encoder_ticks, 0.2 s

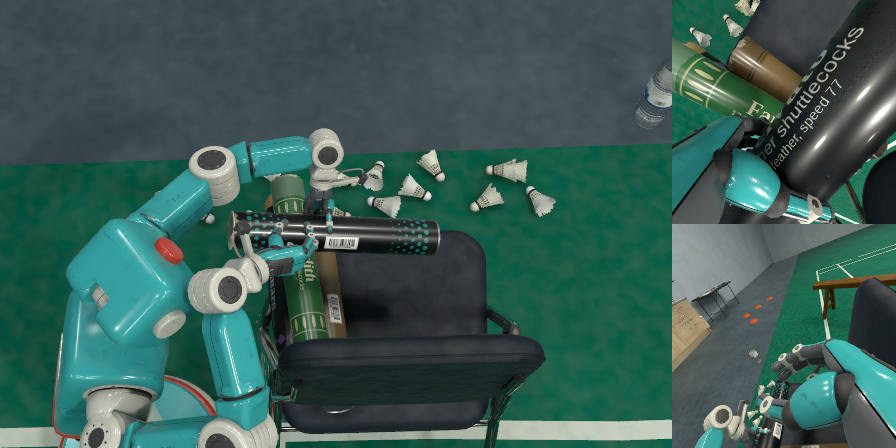R joints 136 15 -57 98 -109 80 -44, 357 98 996, 18 92 -34, 96 -24 -14, 20, tips 10 16 82, 15 46 83, 4 46 83, -7 26 44, -14 26 40. L joints 86 57 -62 52 107 -101 92, 412 268 644, -1 -94 -34, 18 -34 92, 63, tips 11 9 81, 14 -64 82, 3 -64 83, -8 -64 81, -19 -64 70. Torso joints 62. Camera 355 -480 2087, 5 47 -88, 100 -6 2
3592,2214,1398,3158,805,2953,1543,20,10,16,82,15,46,83,4,46,83,-7,26,44,-14,26,40,3022,2693,1340,2639,3268,895,3094,63,11,9,81,14,-64,82,3,-64,83,-8,-64,81,-19,-64,70,62

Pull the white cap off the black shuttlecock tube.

3592,2214,1398,3158,805,2953,1543,20,9,16,82,15,46,83,4,46,82,-7,26,44,-14,26,40,2994,2680,1363,2613,3320,912,3166,48,8,-28,80,13,-34,79,3,-50,82,-7,-55,81,-18,-61,71,62
